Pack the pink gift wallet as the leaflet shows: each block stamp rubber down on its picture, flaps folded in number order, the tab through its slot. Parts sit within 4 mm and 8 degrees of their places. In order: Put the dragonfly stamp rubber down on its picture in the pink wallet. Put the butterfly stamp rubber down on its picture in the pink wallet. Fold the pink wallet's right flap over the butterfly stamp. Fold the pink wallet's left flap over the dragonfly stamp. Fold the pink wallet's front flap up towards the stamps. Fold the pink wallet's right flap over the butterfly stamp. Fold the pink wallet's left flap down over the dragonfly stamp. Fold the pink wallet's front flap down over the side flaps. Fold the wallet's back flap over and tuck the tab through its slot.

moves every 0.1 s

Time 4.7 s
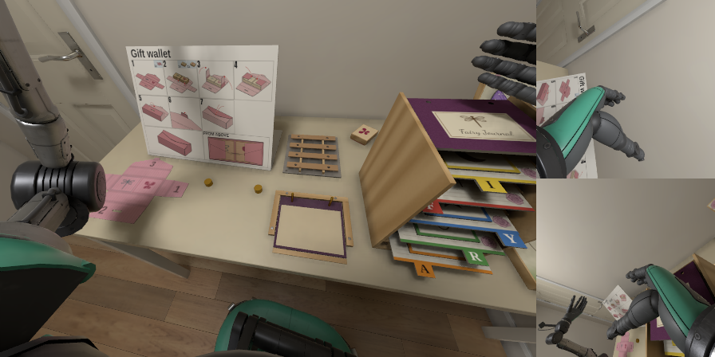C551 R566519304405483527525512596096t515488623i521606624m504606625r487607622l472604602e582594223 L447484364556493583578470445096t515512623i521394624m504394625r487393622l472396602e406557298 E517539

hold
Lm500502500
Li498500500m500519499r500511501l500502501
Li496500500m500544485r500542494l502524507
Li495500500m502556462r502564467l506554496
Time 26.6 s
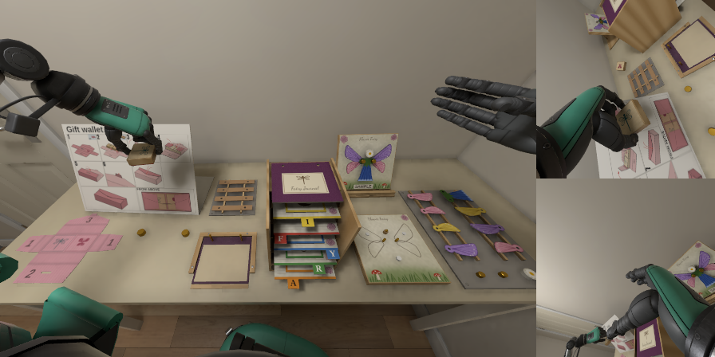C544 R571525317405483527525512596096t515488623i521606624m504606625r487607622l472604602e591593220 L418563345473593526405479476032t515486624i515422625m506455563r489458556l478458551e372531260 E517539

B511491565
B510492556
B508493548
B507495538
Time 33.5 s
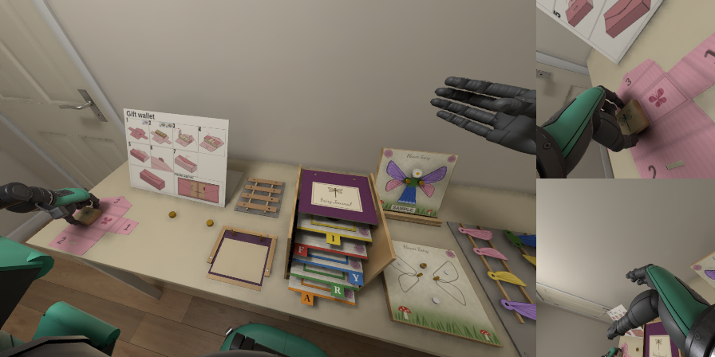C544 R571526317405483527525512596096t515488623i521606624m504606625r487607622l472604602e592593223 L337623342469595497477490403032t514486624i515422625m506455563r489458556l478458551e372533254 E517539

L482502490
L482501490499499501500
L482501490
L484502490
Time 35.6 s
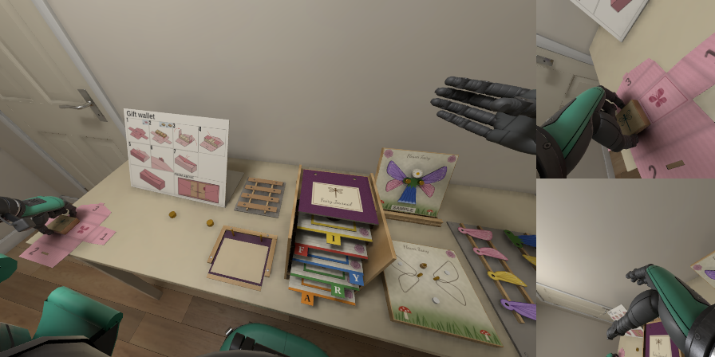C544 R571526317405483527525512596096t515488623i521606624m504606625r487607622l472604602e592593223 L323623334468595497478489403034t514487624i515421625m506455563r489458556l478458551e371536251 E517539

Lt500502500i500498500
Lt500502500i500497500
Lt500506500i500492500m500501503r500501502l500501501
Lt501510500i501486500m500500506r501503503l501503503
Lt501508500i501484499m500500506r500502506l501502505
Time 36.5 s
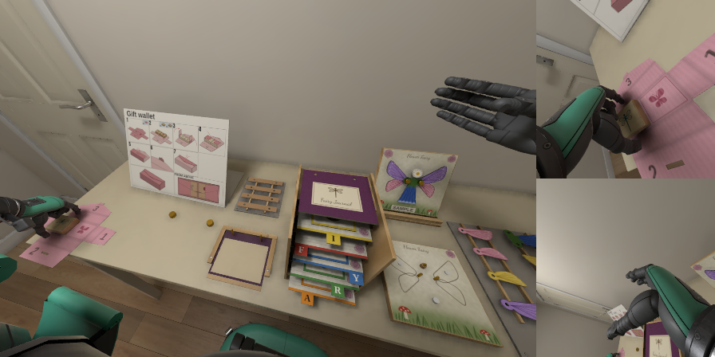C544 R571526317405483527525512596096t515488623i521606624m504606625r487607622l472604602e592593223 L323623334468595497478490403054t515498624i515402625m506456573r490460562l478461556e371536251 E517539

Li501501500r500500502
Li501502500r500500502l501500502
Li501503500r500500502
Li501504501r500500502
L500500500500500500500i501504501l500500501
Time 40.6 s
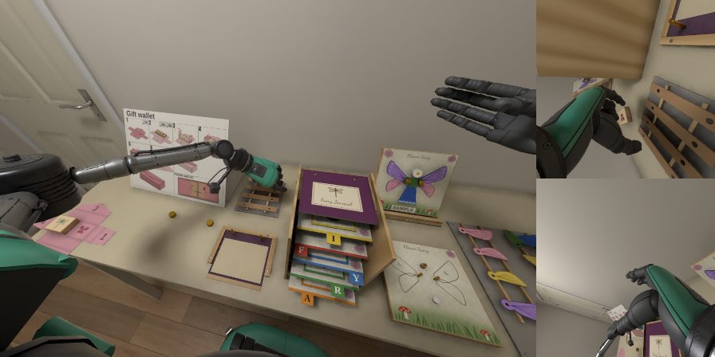C544 R571525317405483527526512596096t515488623i521606624m504606625r487607622l472604602e592593223 L502609360531580552418495557052t515499624i515407625m506457574r490460566l479461559e401550302 E517539

L551506522504517497500
L551506522504516498500
L549507521504515498500e557513520
L547506521504513498500e559509516
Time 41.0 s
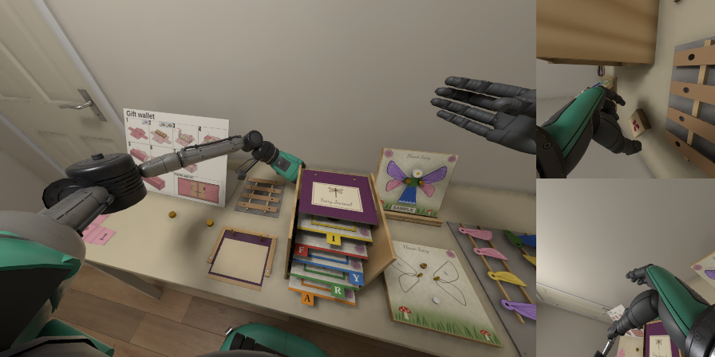C544 R571525317405483527526512596096t515488623i521606624m504606625r487607622l472604602e592593223 L523612368545576547432495573052t515499624i515407625m506457574r490460566l479461559e423557311 E517539

L538505517503510498500e550506510
L525504511502506499500
L513502507
L506500504501501500500
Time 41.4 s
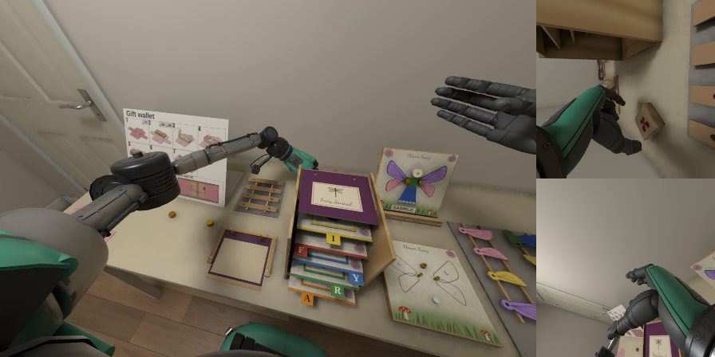C544 R571525317405483527525512596096t515488623i521606624m504606625r487607622l472604602e592593223 L533613372550575544438495578052t515499624i515407625m506457574r490460566l479461559e439559314 E517539

L503500502
hold
hold
hold
L498506504
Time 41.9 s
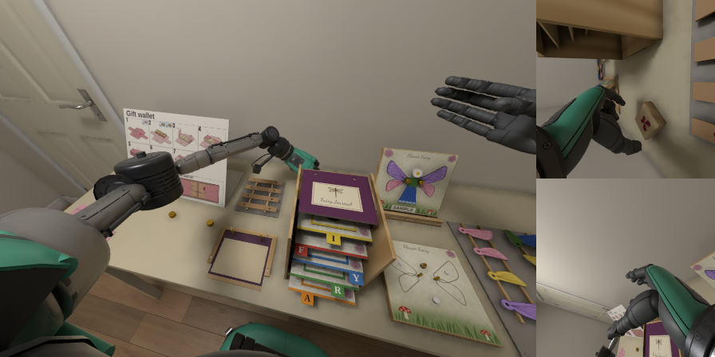C544 R571525317405483527525512596096t515488623i521606624m504606625r487607622l472604602e592593223 L534613372550574545438494578052t515499624i515407625m506457574r490460566l479461559e440559314 E517539

L498513507
L498517506
L499516503t500498500i500502500
L500515500t500495500i500504500
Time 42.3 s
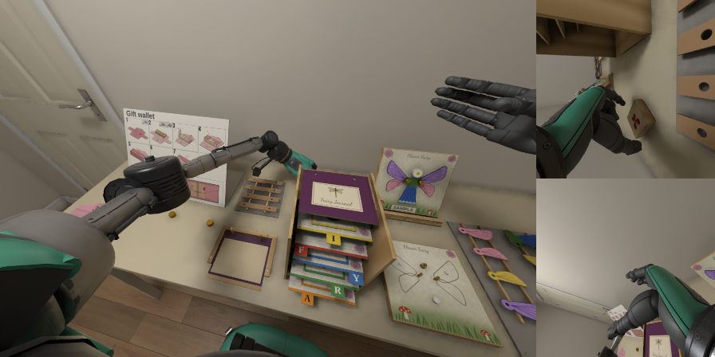C544 R571525317405483527525512596096t515488623i521606624m504606625r487607622l472604602e592593223 L533619374550574544438495578052t515499624i515408625m506457574r490460566l479461559e444561313 E517539

L500513500t500497500i500502500
L500511500t500497500i500502500
L500507500t499500500
hold
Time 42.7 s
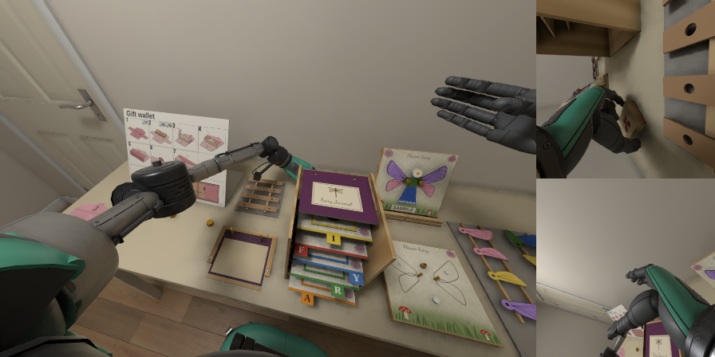C544 R571525317405483527525512596096t515488623i521606624m504606625r487607622l472604602e592593223 L533624374550574544438495578047t515495624i515411625m506457574r490460566l479461559e446563312 E517539

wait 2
L500500500
Lt501497500i500503500
Lt501491500i500508500
Lt501488500i500512500
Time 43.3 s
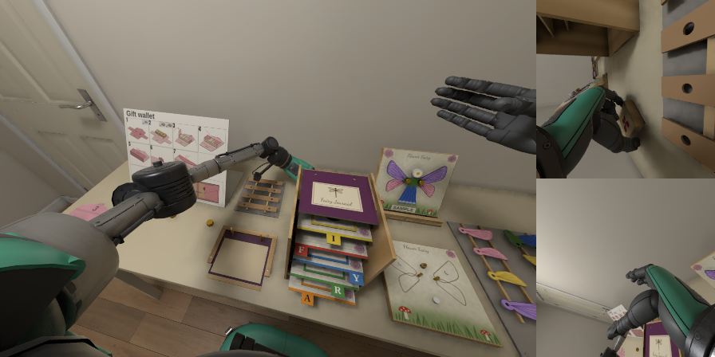C544 R571525317405483527525512596096t515488623i521606624m504606625r487607622l472604602e592593223 L533624374550574545438494578040t515491624i515416625m506457574r490460566l479461559e446564312 E517539

Lt500488500i500512500
Lt499500500i500501500
Lt500497500i500503500m500500499r500500499l500500499
Lt501492499i501508499m500500497r500500497l501500497
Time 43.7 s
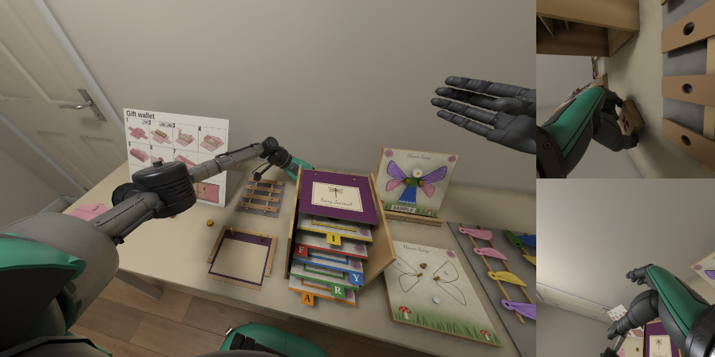C544 R571525317405483527525512596096t515488623i521606624m504606625r487607622l472604602e592593223 L533624374550574545438494578033t515487624i515420626m506457574r490460565l478461559e446564312 E517539

Lt501487498i501513498
Lm500500497r500500497
Lt500484498i501515498m500500497r500500497l501500497
Lm500500497
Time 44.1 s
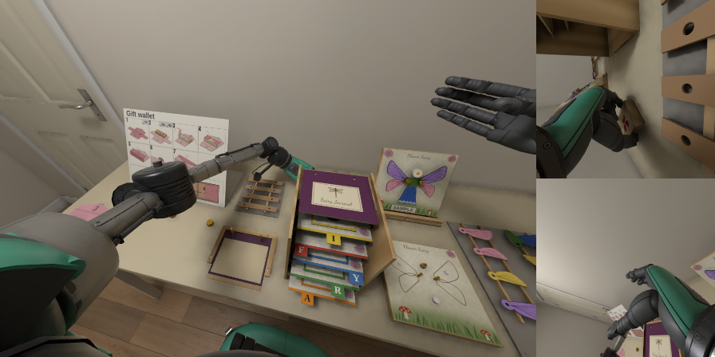C544 R571525317405483527525512596096t515488623i521606624m504606625r487607622l472604602e592593223 L533624374550574545438494578031t515486624i515422625m506457570r490460562l479461555e446564312 E517539

Lm500500497r500500497
Lt501485498m500500497r500500497l500500498
hold
Li502516498m500500497r500499498l500499498
hold
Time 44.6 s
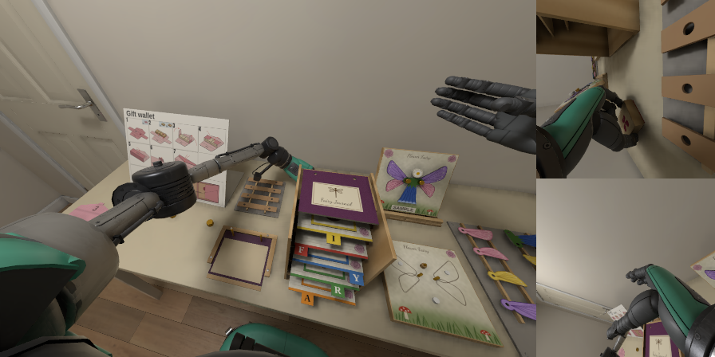C544 R571525317405483527525512596096t515488623i521606624m504606625r487607622l472604602e592593223 L533624374550574545438495578031t515485624i515422625m506457566r490460558l479460552e446564312 E517539

L500498499
L500496500m500499498r499499499l500499499
L500491500
L499483500
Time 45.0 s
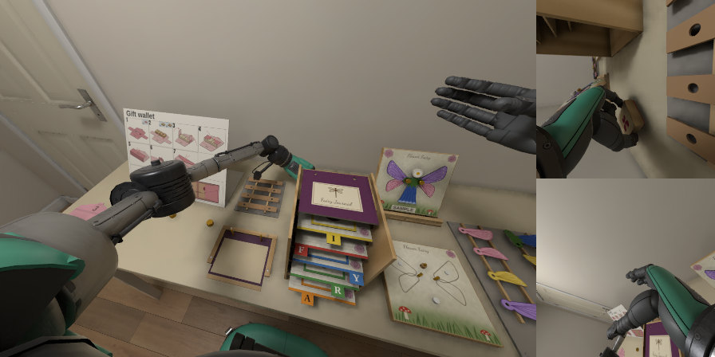C544 R571525317405483527525512596096t515488623i521606624m504606625r487607622l472604602e592593223 L533622374550574545438495578032t515485624i516422626m506456563r490459557l479459552e446563312 E517539

L497472500500499500500m500499499r500499499l500499499e485486505
L493460499
L487453499499498503500
L481452498499498505500r500498499
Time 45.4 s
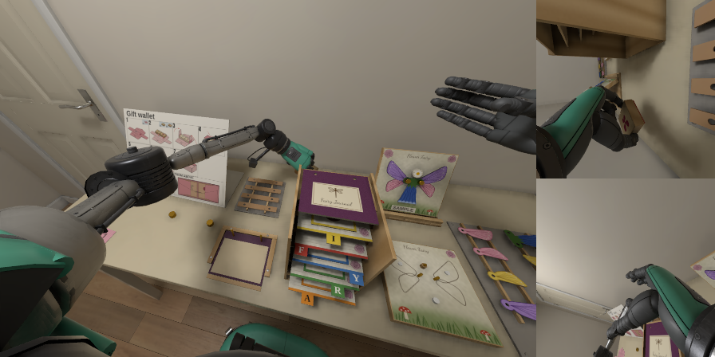C544 R571526317405483527525512596096t515488623i521606624m504606625r487607622l472604602e592593223 L530606374547576545437493577032t515485624i516422626m506455563r490458556l478458551e438556314 E517539

L476453498498497507500
L472456498498496508500e475471502
L470457500499496507500e476471500
L467459501499495505500
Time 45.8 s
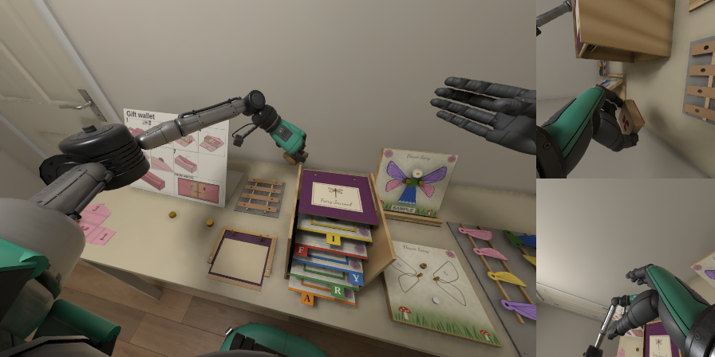C544 R571526317405483527525512596096t515488623i521606624m504606625r487607622l472604602e592593223 L518588374537580547434488574032t515485624i516422626m506455563r490457556l478458551e427546315 E517539

L467459502500495503500
L467460502502495501500
L471464501502496500500
L477473499501496500500
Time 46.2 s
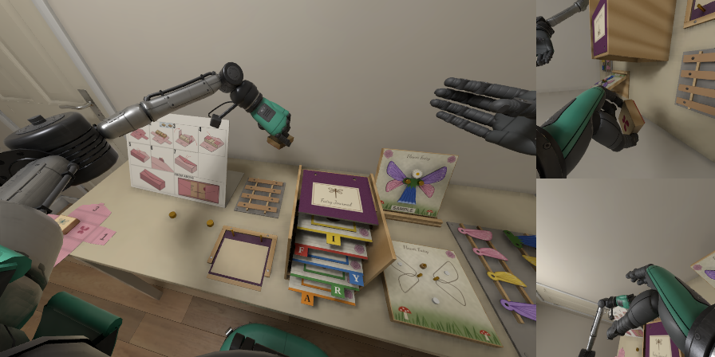C544 R571526317405483527525512596096t515488623i521606624m504606625r487607622l472604602e592593223 L506575375533580550430485569032t515485624i516422626m506455563r490457556l478458551e417539313 E517539

L486483498
hold
hold
hold
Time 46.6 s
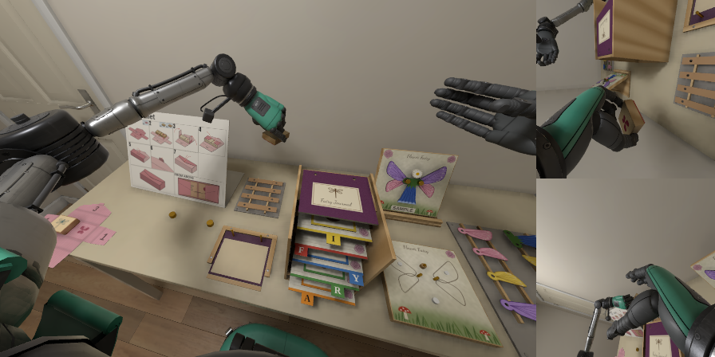C544 R571526317405483527525512596096t515488623i521606624m504606625r487607622l472604602e592593223 L503570374532580551428485568032t515485624i516422626m506455563r490457556l478458551e414538311 E517539

hold
E502500
E519504
E548511
Lt502485498i500515497 E580518
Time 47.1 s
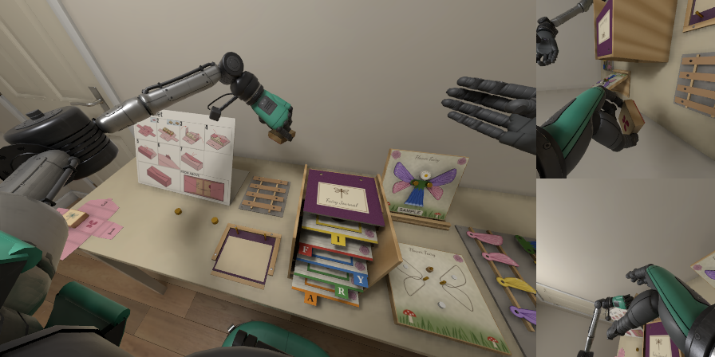C545 R576526313407483533531512594096t515488623i521606624m504606625r487607622l472604602e591593218 L511570374535580549432485572032t515485624i516422626m506455563r490457556l478458551e419538316 E520539

E598522
E593520
E567515
hold
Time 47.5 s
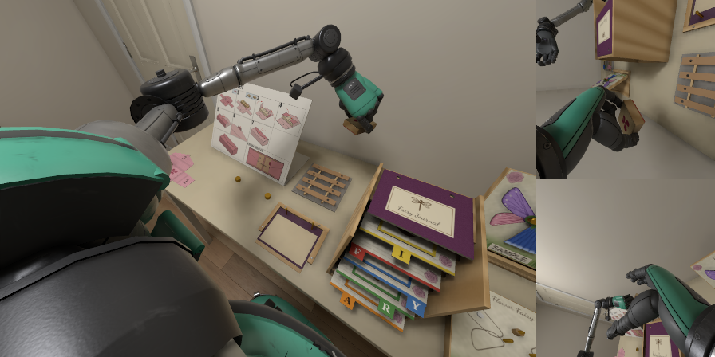C548 R600524280425483564563512577096t515488623i521606624m504606625r487607622l472604602e581591186 L563569360550580533463485592032t516486624i514422625m506455563r490457556l478458551e456536340 E542544

hold
hold
hold
hold
Lt499485498i502515498
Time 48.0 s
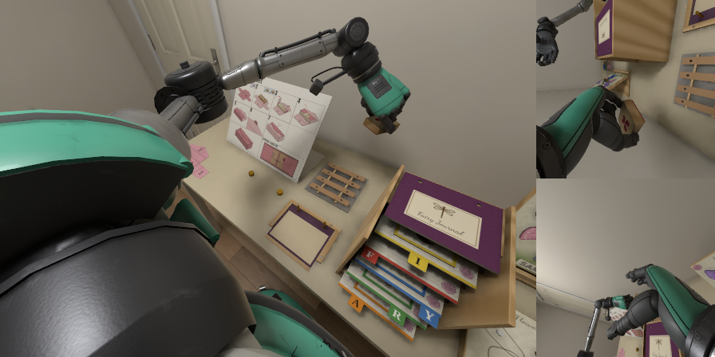C549 R603524274429483568567512573096t515488623i521606624m504606625r487607622l472604602e578591182 L570569357552580530468485594032t517486624i514422625m506455563r490457556l478458551e462536342 E545545

hold
hold
B498502498
B496504497
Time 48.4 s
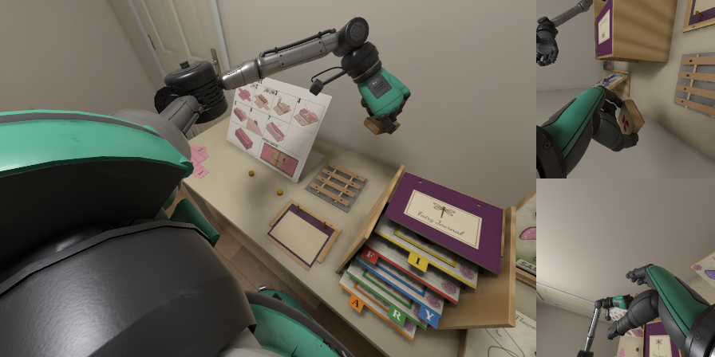C549 R603524274429483568567512573096t515488623i521606624m504606625r487607622l472604602e578591181 L570569357552580530468485594032t515485624i514422625m506455563r490457556l478458551e461536342 E545545

B494507495
B493509494
B491511493
B489512492
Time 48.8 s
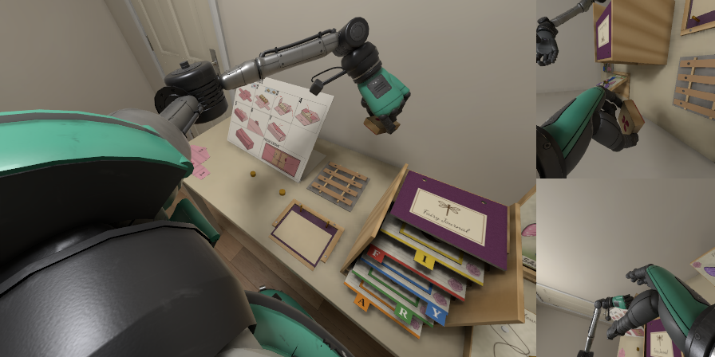C549 R603524274429483568567512573096t515488623i521606624m504606625r487607622l472604602e578591182 L570569357552580530468485594032t515485624i514422625m506455563r490457556l478458551e462536342 E545545

B487514490
B485516488
B484518487
B482520486
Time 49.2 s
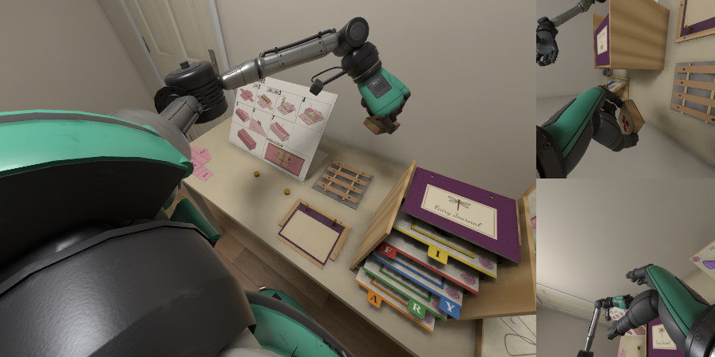C549 R603524274429483568567512573096t515488623i521606624m504606625r487607622l472604602e577591181 L570569357552580530468485594032t515485624i514422625m506455563r490457556l478458551e461536343 E545545

B481522485
B479524484
B478525482
B476527481
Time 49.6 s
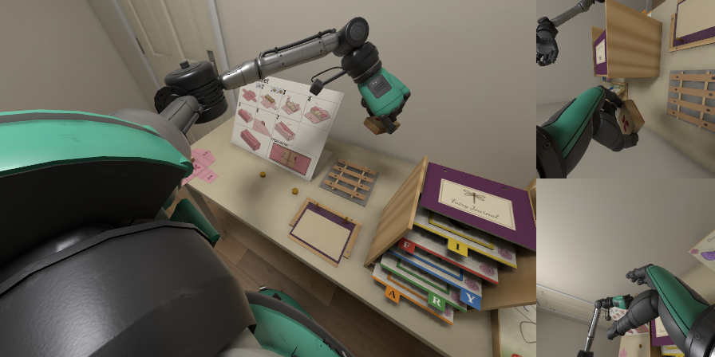C549 R603524274429483568567512573096t515488623i521606624m504606625r487607622l472604602e578591181 L570569357552580530468485594032t515485624i514422625m506455563r490457556l478458551e461536342 E545545

B475528480
B473530479
B472532477
B471534476
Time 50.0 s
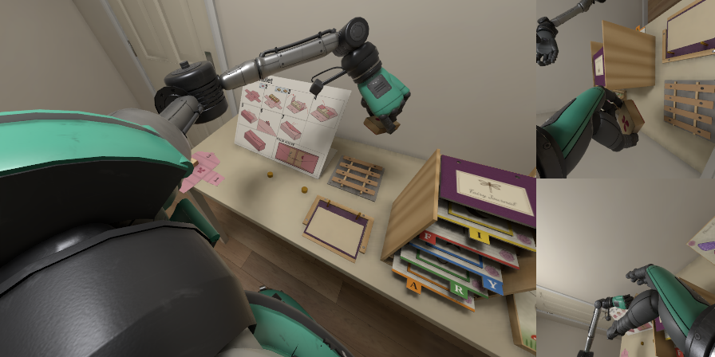C549 R603524274429483568567512573096t515488623i521606624m504606625r487607622l472604602e576591181 L570569357552580530468485594032t515485624i514422625m506455563r490457556l478458551e460536343 E545545

B470535475
B468537475
B467538474
B466539473
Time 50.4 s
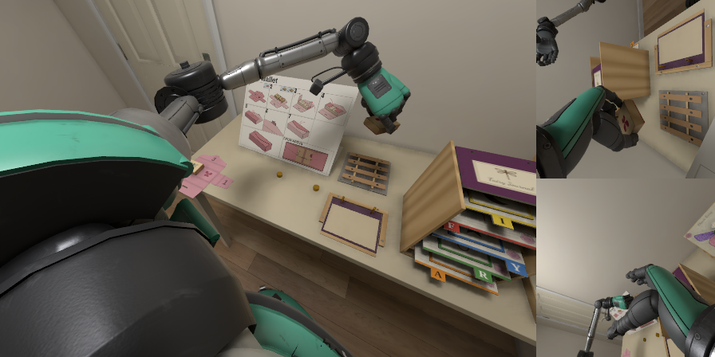C549 R603524274429483568567512573096t515488623i521606624m504606625r487607622l472604602e578591182 L570569357552580530468485594032t515485624i514422625m506455563r490457556l478458551e461536342 E545545

Lt499485498i503515498 B465540472
B464542471
B463543470
B463543469
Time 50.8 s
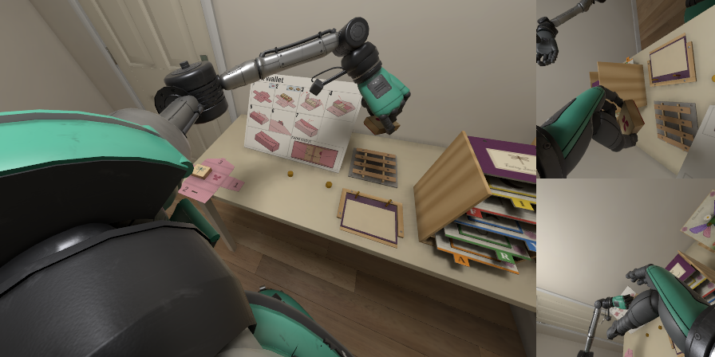C549 R603524274429483568567512573096t515488623i521606624m504606625r487607622l472604602e578591182 L570569357552580530468485594032t514485624i516422625m506455563r490457556l478458551e462536342 E545545

B462544469
B461545469
Lt502485498i500516498 B460546468
B460547467
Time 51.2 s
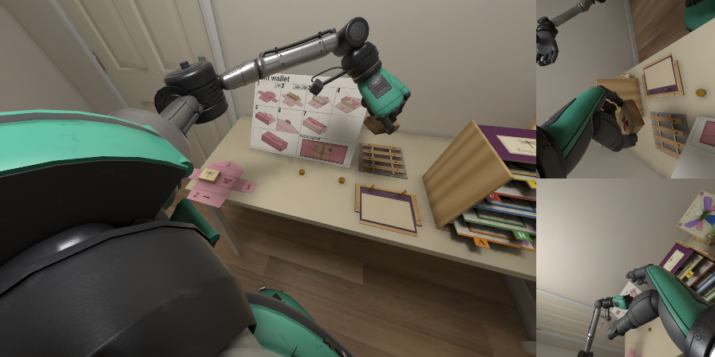C549 R603524274429483568567512573096t515488623i521606624m504606625r487607622l472604602e578591182 L570569357552580530468485594032t514485624i516421625m506455563r490457556l478458551e461536342 E545545

B460548467
B459548467
B458548467
B458548466
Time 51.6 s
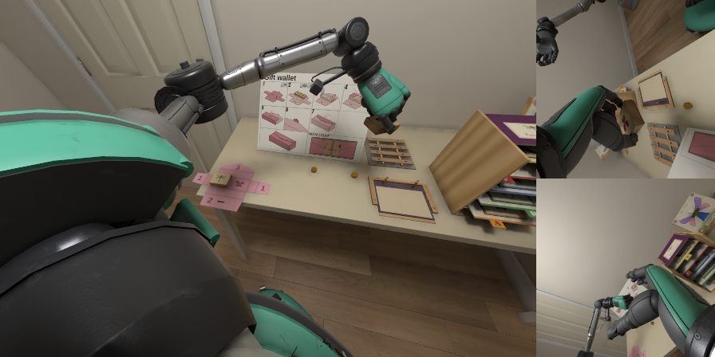C549 R603524274429483568567512573096t515488623i521606624m504606625r487607622l472604602e578591181 L570569357552580530468485594032t514485624i515422626m506455563r490457556l478458551e462536342 E545545

B458549466
B458549466
B458549466
B458549466
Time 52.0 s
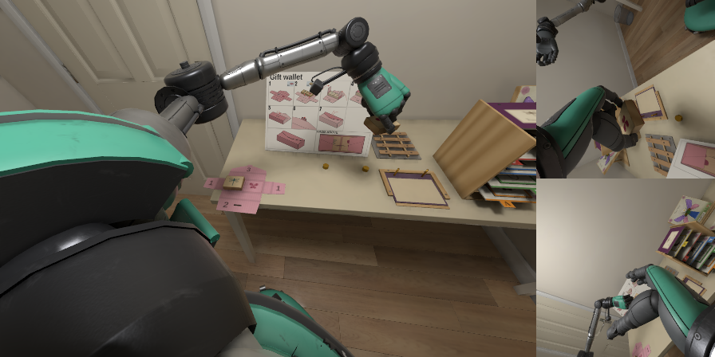C549 R603524274429483568567512573096t515488623i521606624m504606625r487607622l472604602e578591182 L570569357552580530468485594032t514485624i515422626m506455563r490457556l478458551e462536342 E545545

B458549466
Lt502485498 B458549466
B459549466
B459548467
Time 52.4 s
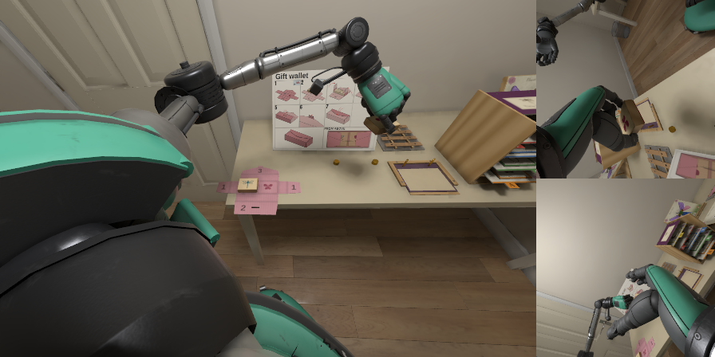C549 R603524274429483568567512573096t515488623i521606624m504606625r487607622l472604602e578591182 L570569357552580530468485594032t515485624i515422626m506455563r490457556l478458551e462536343 E545545

B460547467
B460547468
B460547468
B460546468
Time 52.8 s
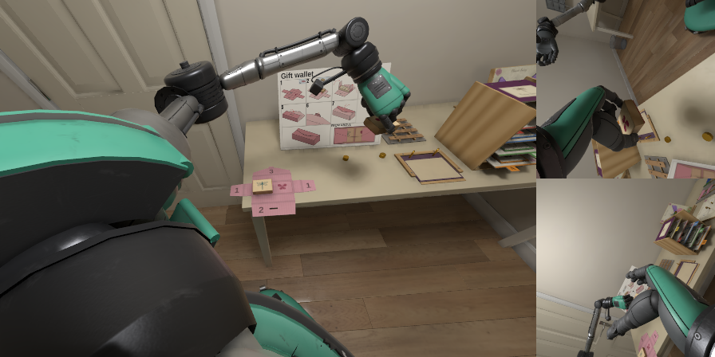C549 R603524274429483568567512573096t515488623i521606624m504606625r487607622l472604602e578591182 L570569357552580530468485594032t515485624i515422626m506455563r490457556l478458551e461536342 E545545

B461545468
B462544469
B463543470
B464542471
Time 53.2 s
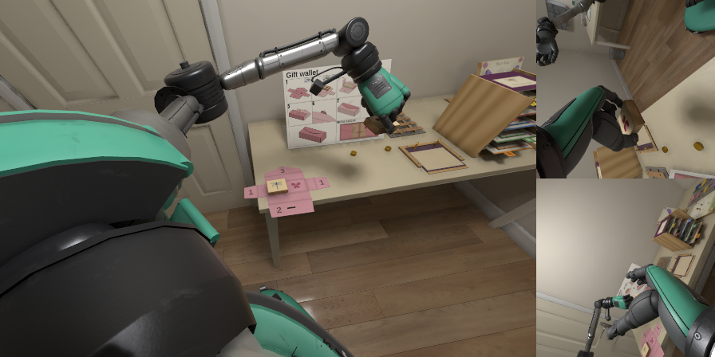C549 R603524274429483568567512573096t515488623i521606624m504606625r487607622l472604602e579591182 L570569357552580530468485594032t515485624i515422626m506455563r490457556l478458551e462536342 E545545

B465541472
B466539473
B467538473
B468537474
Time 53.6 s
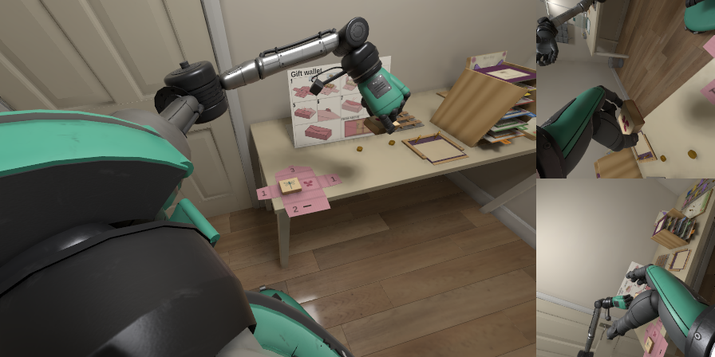C549 R603524274429483568567512573096t515488623i521606624m504606625r487607622l472604602e579591182 L570569357552580530468485594032t515485624i515422626m506455563r490457556l478458551e462536342 E545545

B469536475
B470534476
B471533477
B472531478
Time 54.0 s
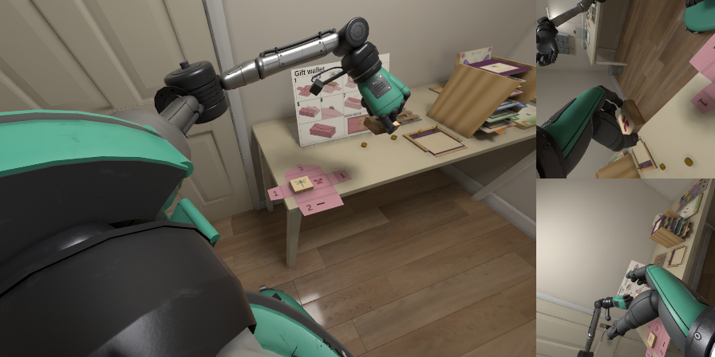C549 R603524274429483568567512573096t515488623i521606624m504606625r487607622l472604602e579591181 L570569357552580530468485594032t515485624i515422626m506455563r490457556l478458551e462536342 E545545

B474530479
B476528480
B477526482
B478524483
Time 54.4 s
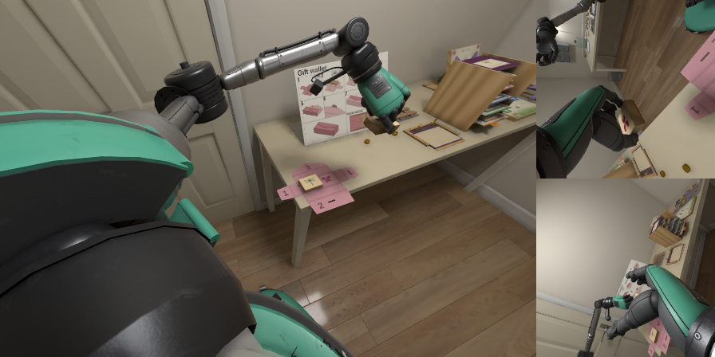C549 R603524274429483568567512573096t515488623i521606624m504606625r487607622l472604602e579591181 L570569357552580530468485594032t515485624i515422626m506455563r490457556l478458551e462536342 E545545

B480523484
B482521485
B483519487
B484517488
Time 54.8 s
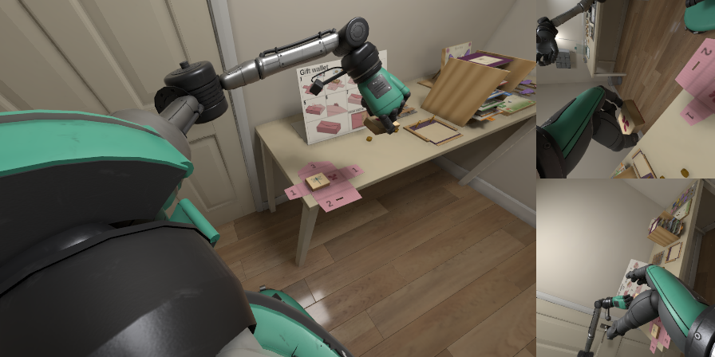C549 R603524274429483568567512573096t515488623i521606624m504606625r487607622l472604602e579591181 L570569357552580530468485594032t515485624i515422626m506455563r490457556l478458551e462536342 E545545

B486515489
B488513491
B490511492
B492509494
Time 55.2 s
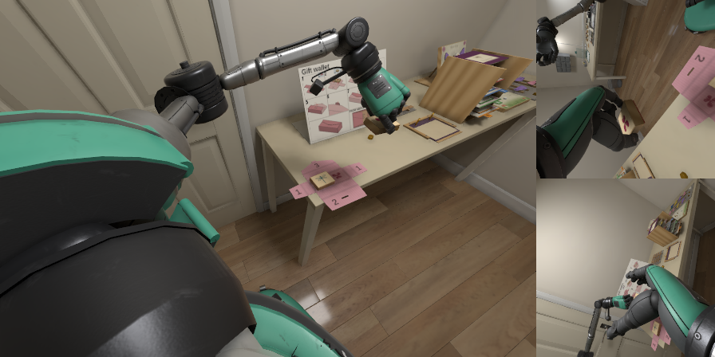C549 R603524274429483568567512573096t515488623i521606624m504606625r487607622l472604602e579591182 L570569357552580530468485594032t515485624i515422626m506455563r490457556l478458551e462536342 E545545

B494507495
B496506496
B497504497
hold
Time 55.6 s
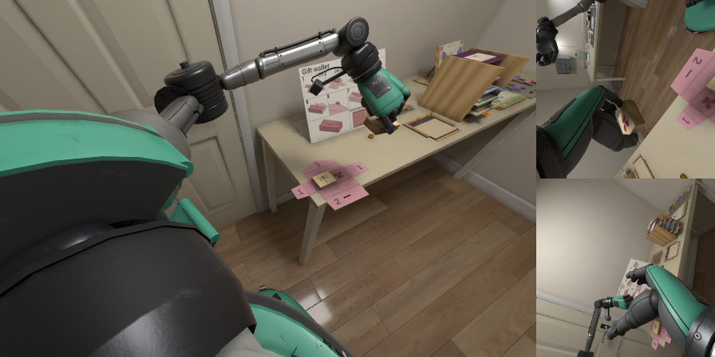C549 R603524274429483568567512573096t515488623i521606624m504606625r487607622l472604602e579591182 L570569357552580530468485594032t515485624i515422626m506455563r490457556l478458551e462536342 E545545

hold
hold
hold
hold
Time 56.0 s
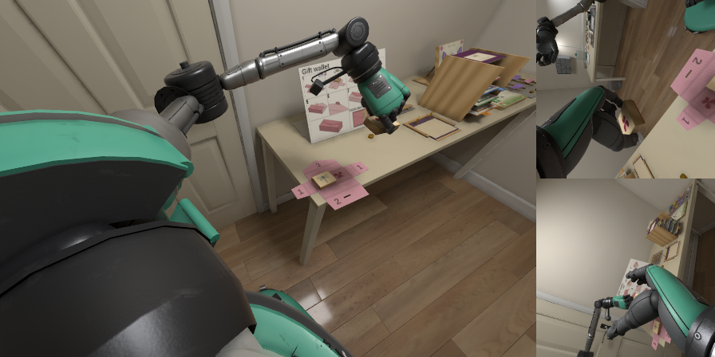C549 R603524274429483568567512573096t515488623i521606624m504606625r487607622l472604602e578591182 L570569357552580530468485594032t515485624i515422626m506455563r490457556l478458551e461536342 E545545

hold
L497508500
L495518501500500499500
L491532503499499498500
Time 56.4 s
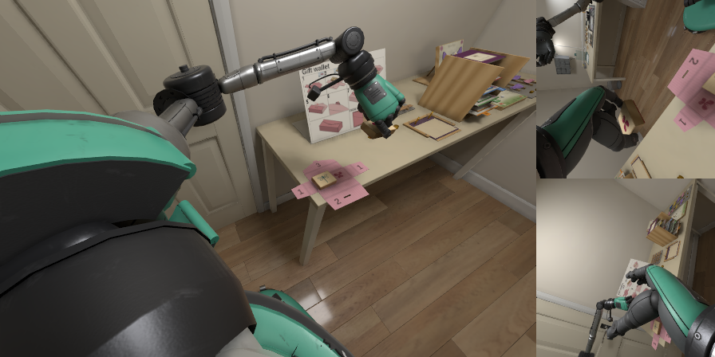C549 R603524274429483568567512573096t515488623i521606624m504606625r487607622l472604602e578591182 L569572357552580530468485594032t515485624i515422626m506455563r490457556l478458551e460538342 E545545

L488541504498498497500
L486547504498498496500
L486547503498498496500e482517496
L486547503498498495500e485516496
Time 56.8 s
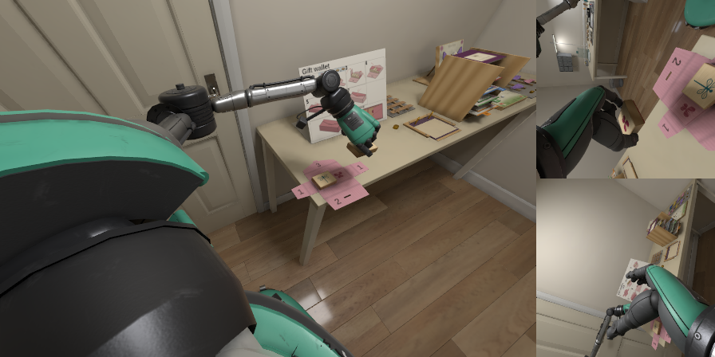C549 R603524274429483568567512573096t515488623i521606624m504606625r487607622l472604602e578591181 L563592359556578530464490593032t515485624i515422626m506455563r490457556l478458551e454545341 E545545

L487547503498499495500e487517495
L487547503498499496500
L487544503498498497500
L490535503
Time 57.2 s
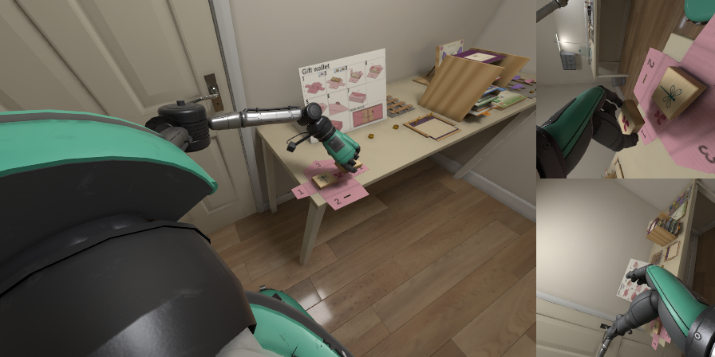C549 R603524274429483568567512573096t515488623i521606624m504606625r487607622l472604602e578591181 L558611360559575529462495592032t515485624i515422626m506455563r490457556l478458551e449553339 E545545

L493524502
L497513501
L498507499
hold
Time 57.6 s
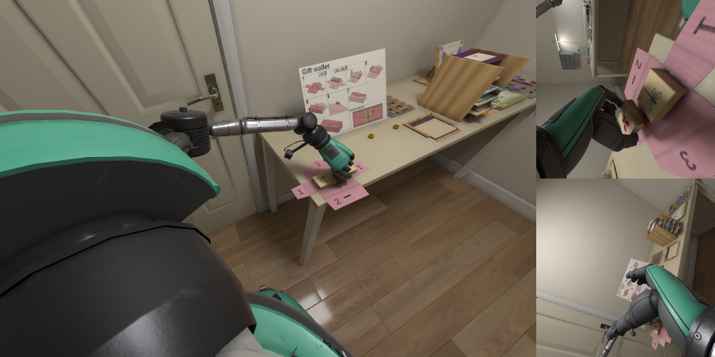C549 R603524274429483568567512573096t515488623i521606624m504606625r487607622l472604602e578591182 L557616361559575529462495592032t515485624i515422626m506455563r490457556l478458551e449556338 E545545

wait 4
L500499500
hold
hold
L499501501
L498504502
L497508502501500500500
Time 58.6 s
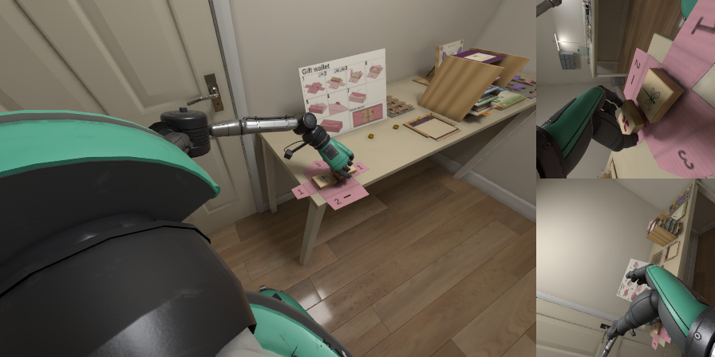C549 R603524274429483568567512573096t515488623i521606624m504606625r487607622l472604602e578591182 L557616361559575529462494592032t515485624i515422626m506455563r490457556l478458551e449556338 E545545

L497510502
L498509501
L500507500
L500505500
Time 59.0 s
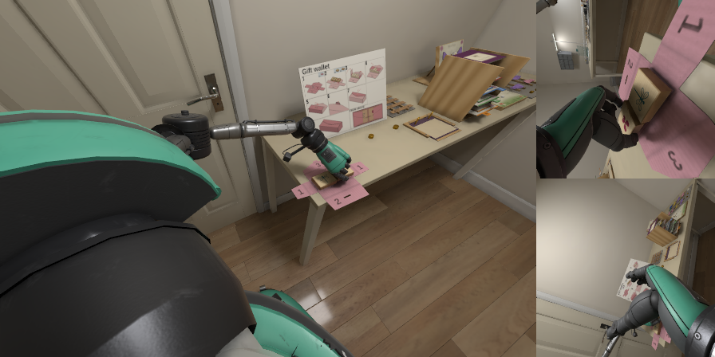C549 R603524274429483568567512573096t515488623i521606624m504606625r487607622l472604602e578591181 L556621362559575530462494592032t515485624i515422626m506455563r490457556l478458551e449557337 E545545

L500505500
L500504500
L500503499
hold
